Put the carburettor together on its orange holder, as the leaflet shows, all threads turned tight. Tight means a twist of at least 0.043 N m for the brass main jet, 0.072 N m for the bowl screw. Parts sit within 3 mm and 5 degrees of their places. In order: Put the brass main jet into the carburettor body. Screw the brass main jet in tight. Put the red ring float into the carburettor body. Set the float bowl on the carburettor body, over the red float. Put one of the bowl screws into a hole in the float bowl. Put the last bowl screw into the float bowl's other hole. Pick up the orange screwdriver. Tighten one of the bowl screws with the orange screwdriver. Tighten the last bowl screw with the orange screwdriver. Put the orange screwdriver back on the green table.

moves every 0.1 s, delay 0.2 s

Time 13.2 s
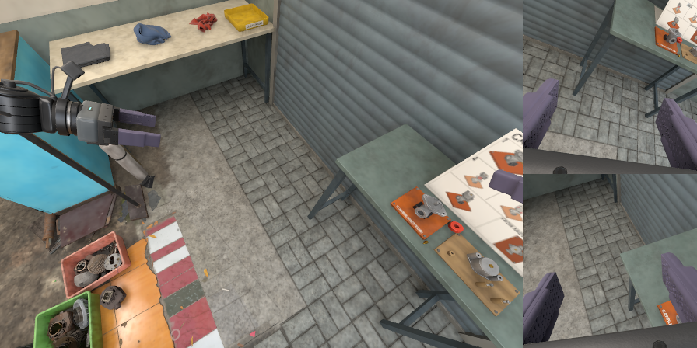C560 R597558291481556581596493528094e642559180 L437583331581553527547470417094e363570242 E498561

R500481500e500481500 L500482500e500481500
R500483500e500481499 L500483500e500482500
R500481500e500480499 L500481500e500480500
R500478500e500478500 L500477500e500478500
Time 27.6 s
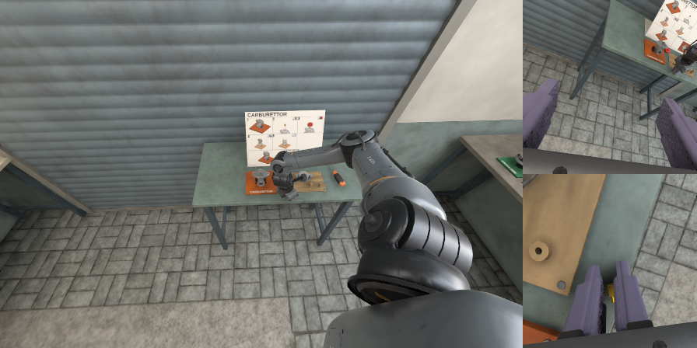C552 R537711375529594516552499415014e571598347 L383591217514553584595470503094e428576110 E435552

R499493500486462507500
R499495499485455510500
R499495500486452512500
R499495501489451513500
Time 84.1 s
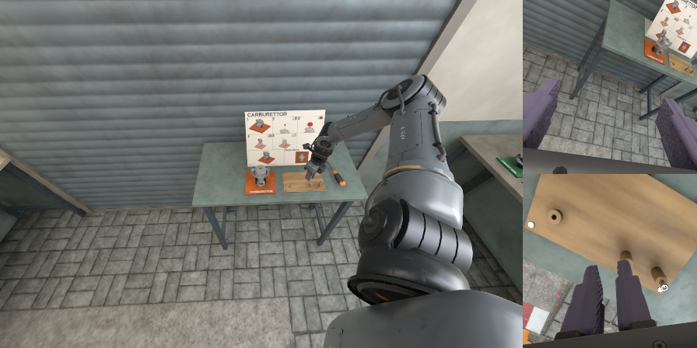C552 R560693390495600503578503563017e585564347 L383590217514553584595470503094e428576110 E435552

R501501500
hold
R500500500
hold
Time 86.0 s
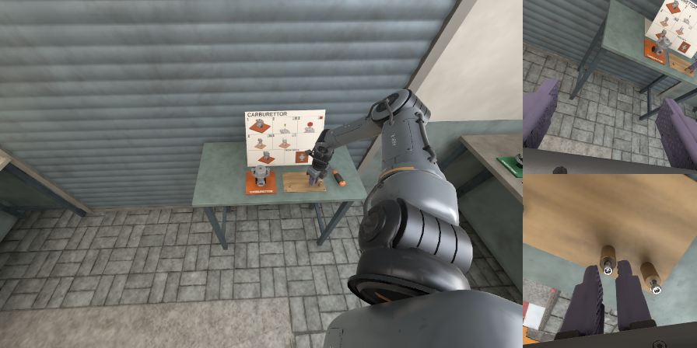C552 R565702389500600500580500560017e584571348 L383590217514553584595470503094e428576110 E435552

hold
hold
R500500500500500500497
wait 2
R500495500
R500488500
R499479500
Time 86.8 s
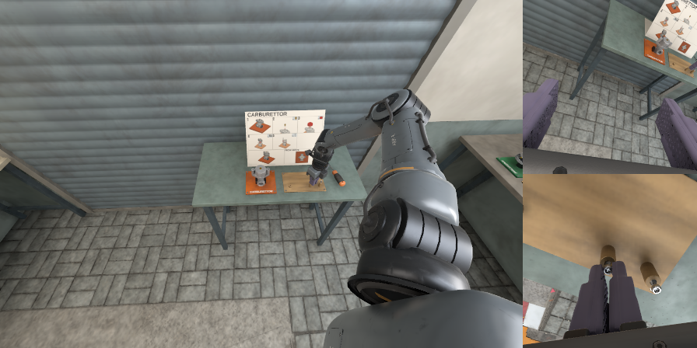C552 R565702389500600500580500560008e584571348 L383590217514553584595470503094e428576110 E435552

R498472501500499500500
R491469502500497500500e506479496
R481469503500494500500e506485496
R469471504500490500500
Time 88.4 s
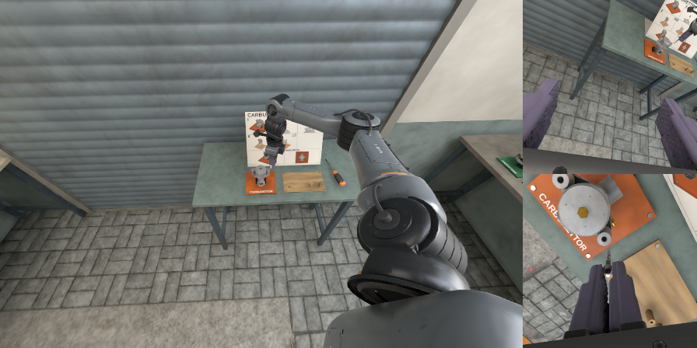C552 R510673399500600500535500594008e562587352 L383591217514553584595470503094e428576110 E435552

hold
R500500500
hold
hold
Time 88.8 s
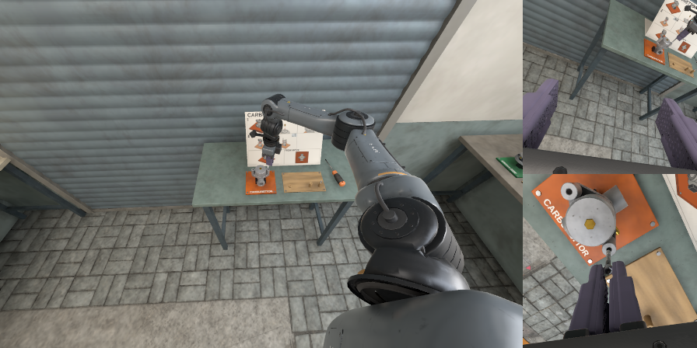C552 R509673399500600500535500594008e562588352 L383591217514553584595470503094e428576110 E435552

hold
R500501500
R500502500
R500503500
R500504500
R500505500
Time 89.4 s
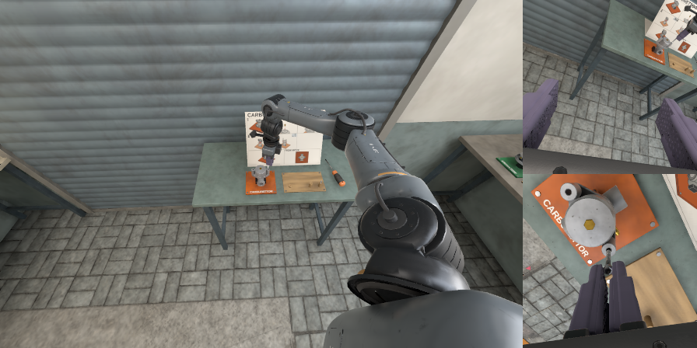C552 R509674399500600500535500594008e562588352 L383591217514553584595470503094e428576110 E435552

R500504500
hold
hold
hold
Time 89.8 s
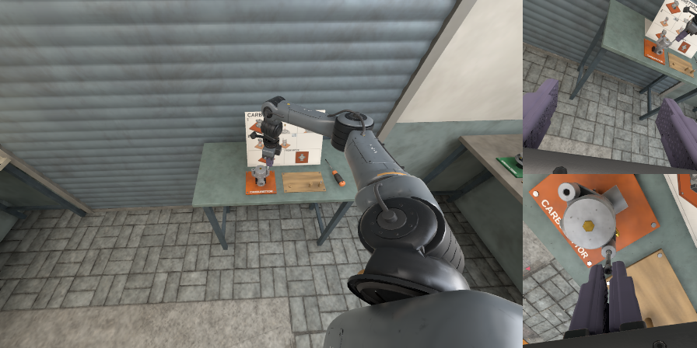C552 R509675399500600500535500594008e561588352 L383591217514553584595470503094e428576110 E435552

R500502500
R500505500
R500509500499500500500
R500512500499500501500
R500513500
R501513500
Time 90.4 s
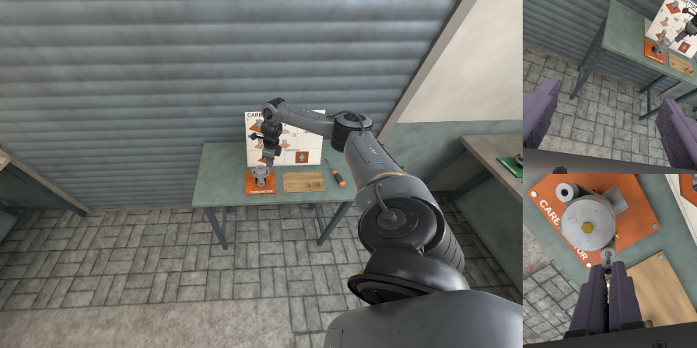C552 R509678399500600499535501594008e561589352 L383591217514553584595470503094e428576110 E435552

R500510500
R499508500
R500505500
R500503500
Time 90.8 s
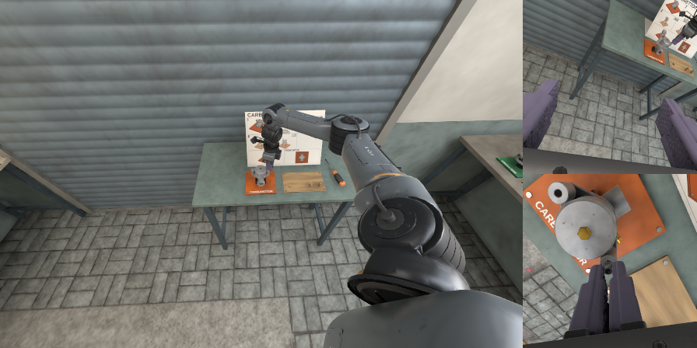C552 R509683399499600499535501594008e560591352 L383591217514553584595470503094e428576110 E435552

R500502500499500500500
hold
hold
R500501500500500500509
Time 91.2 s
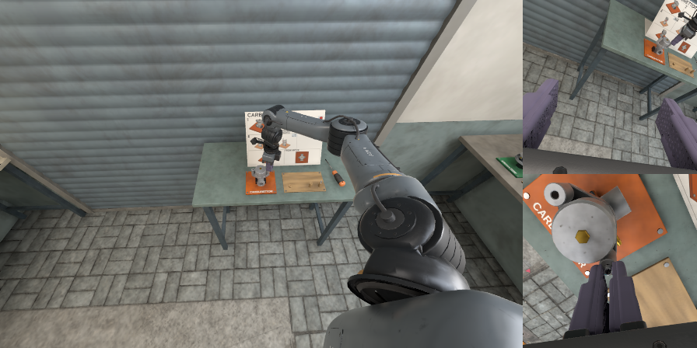C552 R509684399499600498535502594008e559592352 L383591217514553584595470503094e428576110 E435552

hold
hold
hold
hold
hold
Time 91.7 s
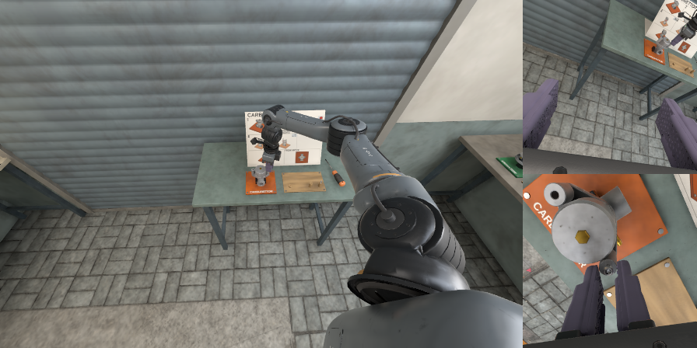C552 R509685399499600498535502594017e559592352 L383591217514553584595470503094e428576110 E435552

R500499500
R502497500500501500500
R506496499500504500500
R516497498500512500500
R527500496500521499500
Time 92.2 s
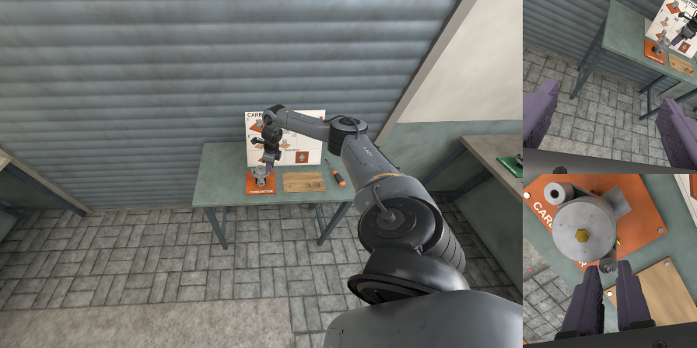C552 R510684399499600498538502593017e560592352 L383591217514553584595470503094e428576110 E435552

R537505496500529499500
R543509495500534500500
R547510494500536500500
R547510494500537500500
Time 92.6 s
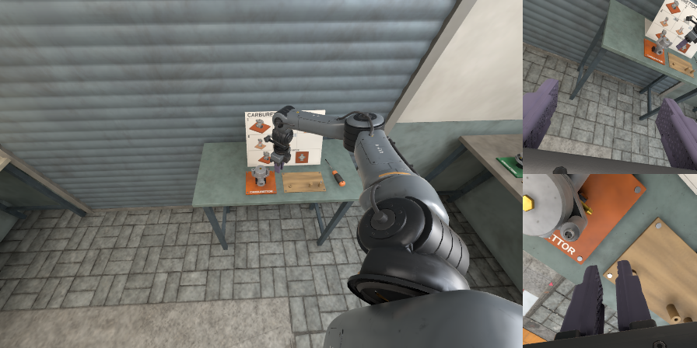C552 R525686397499600499572501570017e573585351 L383591217514553584595470503094e428576110 E435552

R546511494500537500500
R546511494500537500500
R547511495500537499500
R547511495500537499500
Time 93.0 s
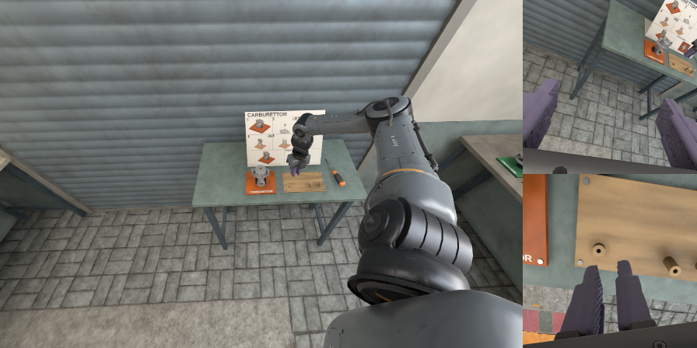C552 R546690394499600499598501521017e582573349 L383591217514553584595470503094e428576110 E435552

R546511494501537500500
R545510494501536500500
R538509495500530500500
R529507497500523500500
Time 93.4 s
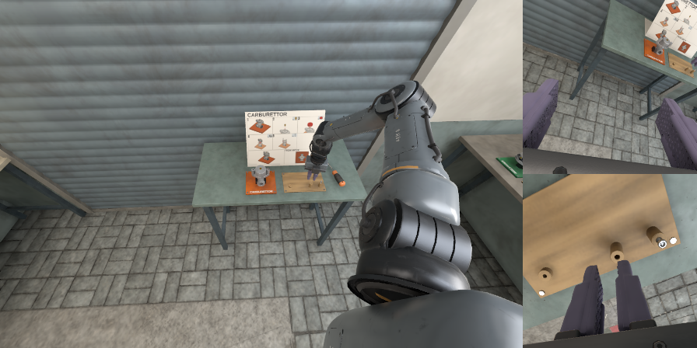C552 R567695391500600500594500466017e584565348 L383591217514553584595470503094e428576110 E435552

R517504499500514500500
R507501499500506500500
hold
R500500500
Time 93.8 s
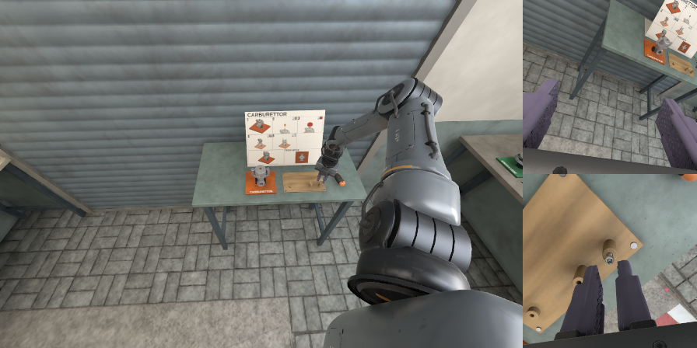C552 R575697390500600500584500445017e585564348 L383591217514553584595470503094e428576110 E435552

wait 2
R500503500
R500506500
R500509500
R499511501
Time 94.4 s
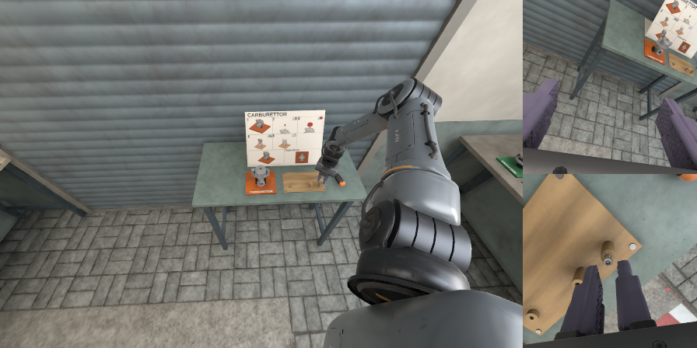C552 R575698390500600500584500445017e585565348 L383591217514553584595470503094e428576110 E435552

R499509500
R500505500
hold
hold
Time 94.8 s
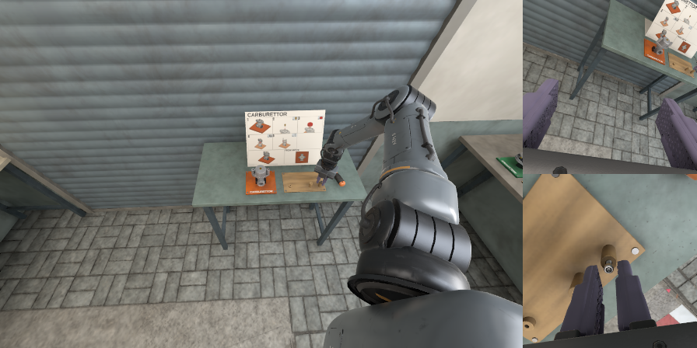C552 R575702390500600500584500445017e585568348 L383591217514553584595470503094e428576110 E435552

R500500499500500500490
hold
R500500500
hold
hold
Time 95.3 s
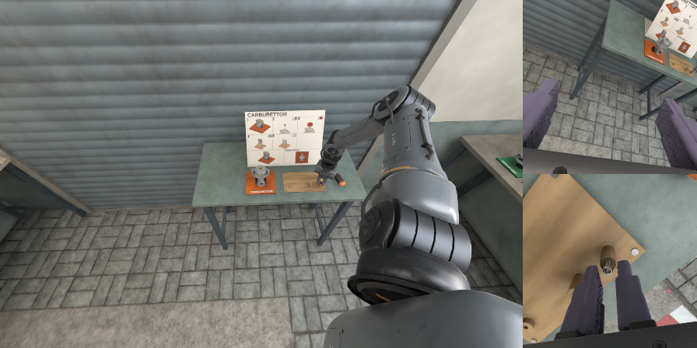C552 R575702390500600500584500445009e585569348 L383591217514553584595470503094e428576110 E435552

hold
R500500500500500500497
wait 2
R500495500
R500488500
R500478501
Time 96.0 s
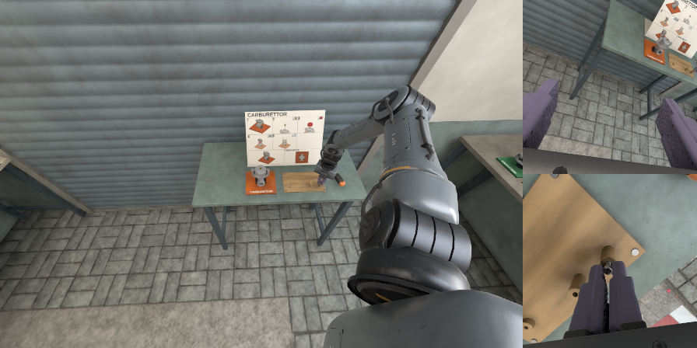C552 R575701390500600500584500445008e585568348 L383591217514553584595470503094e428576110 E435552

R498470501500501500500
R493464501500502500500e505470494
R486461501500504500500
R478458501500506500500
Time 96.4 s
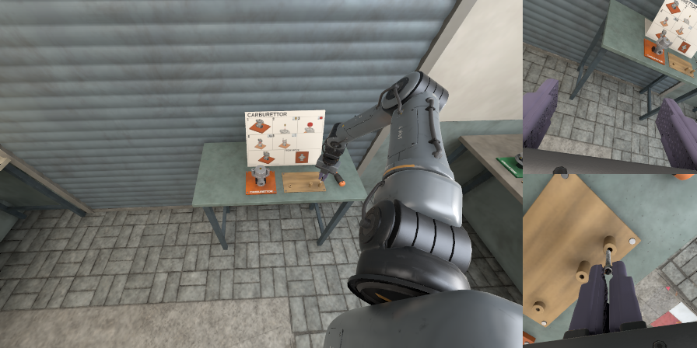C552 R574691390500600500583500444008e585561347 L383591217514553584595470503094e428576110 E435552

R472457502499507500500
R470456503499508500500
R469457503500508500500
R465463502500508500500
